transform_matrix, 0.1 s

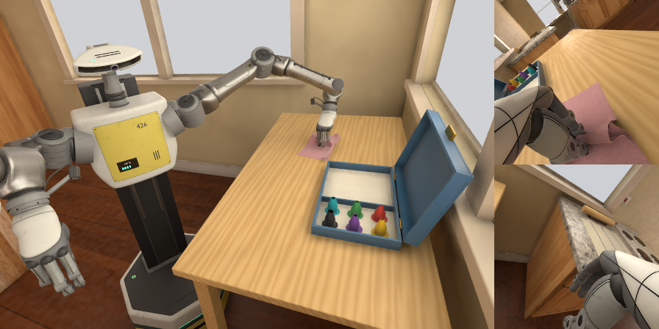R 588 -237 172, 1 0 -100, 100 0 1, 36, tips 14 24 134, 25 77 135, 7 77 135, -11 43 72. L 306 743 18, 0 -1 -100, -54 84 -1, 0, tips 16 -37 135, 25 -51 135, 6 -53 136, -11 -43 68. Base. Camera 1097 -106 601, -75 43 -51, 54 84 -9
right matrix: 0.001 1.000 0.005 0.588 1.000 -0.001 0.002 -0.237 0.002 0.005 -1.000 0.172; gripper: 0.036; thumb: 0.014 0.024 0.134; index: 0.025 0.077 0.135; middle: 0.007 0.077 0.135; ring: -0.011 0.043 0.072
left matrix: -0.844 -0.536 0.003 0.306 -0.536 0.844 -0.008 0.743 0.001 -0.009 -1.000 0.018; gripper: 0.000; thumb: 0.016 -0.037 0.135; index: 0.025 -0.051 0.135; middle: 0.006 -0.053 0.136; ring: -0.011 -0.043 0.068
base: 0.000 0.000 0.000

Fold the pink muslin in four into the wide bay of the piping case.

right matrix: 0.001 1.000 0.005 0.588 1.000 -0.001 0.004 -0.237 0.004 0.005 -1.000 0.172; index: 0.026 0.077 0.136; middle: 0.007 0.078 0.135; ring: -0.011 0.044 0.071
left matrix: -0.844 -0.536 0.003 0.307 -0.536 0.844 -0.010 0.743 0.003 -0.010 -1.000 0.018; thumb: 0.019 -0.062 0.126; index: 0.022 -0.042 0.131; middle: 0.005 -0.042 0.130; ring: -0.011 -0.043 0.065
